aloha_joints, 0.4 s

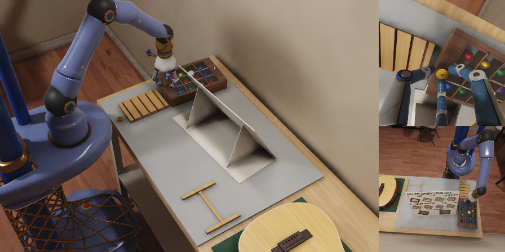R joints -14 36 -6 101 5 43 17, 530 80 81, 0 0 -100, 98 -19 0, 31, tips 0 -24 147, 20 11 146, -21 12 146. Torso joints 531. Base. Camera -215 -1237 1441, 37 57 -73, 84 -55 0
[-0.248, 0.629, -0.104, 1.757, 0.089, 0.755, 0.291, 0.22, 0.000, -0.024, 0.147, 0.020, 0.011, 0.146, -0.021, 0.012, 0.146, 0.531, 0.000, 0.000, 0.000]

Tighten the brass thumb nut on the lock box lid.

[-0.259, 0.630, -0.113, 1.756, 0.096, 0.757, 0.324, 0.12, 0.000, -0.017, 0.147, 0.015, 0.009, 0.147, -0.014, 0.008, 0.147, 0.531, 0.000, 0.000, 0.000]
